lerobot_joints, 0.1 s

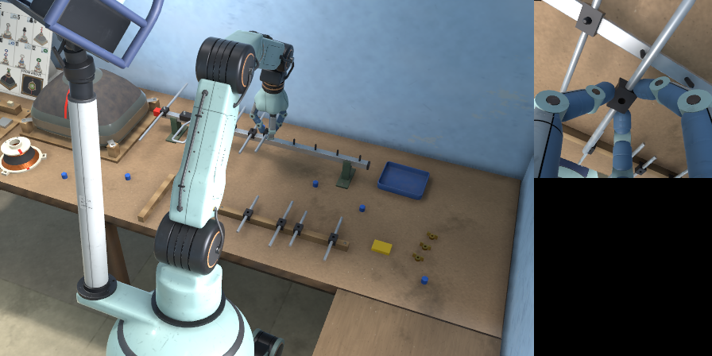R joints -2 18 92 5 58 89, 499 40 856, 0 8 -100, 1 -100 -8, 23, tips 0 -17 146, 18 9 146, -18 10 146. Torso joints 110. Base. Camera -751 -471 1915, 68 28 -68, 38 -92 0
{"j1.pos": -2.4, "j2.pos": 17.9, "j3.pos": 92.1, "j4.pos": 4.5, "j5.pos": 57.9, "j6.pos": 89.1, "grip.pos": 16, "thumb_x.pos": 0.0, "thumb_y.pos": -17.0, "thumb_z.pos": 146.0, "index_x.pos": 18.1, "index_y.pos": 9.5, "index_z.pos": 146.5, "middle_x.pos": -17.9, "middle_y.pos": 9.6, "middle_z.pos": 146.4, "t1.pos": 110.3, "forward.pos": 0.0, "left.pos": 0.0, "turn_left.pos": 0.0}

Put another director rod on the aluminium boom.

{"j1.pos": -2.2, "j2.pos": 22.8, "j3.pos": 85.6, "j4.pos": 4.5, "j5.pos": 58.9, "j6.pos": 89.1, "grip.pos": 5, "thumb_x.pos": 0.0, "thumb_y.pos": -10.2, "thumb_z.pos": 143.0, "index_x.pos": 5.6, "index_y.pos": 4.8, "index_z.pos": 141.5, "middle_x.pos": -5.7, "middle_y.pos": 3.8, "middle_z.pos": 140.7, "t1.pos": 110.3, "forward.pos": 0.1, "left.pos": -0.1, "turn_left.pos": 0.0}
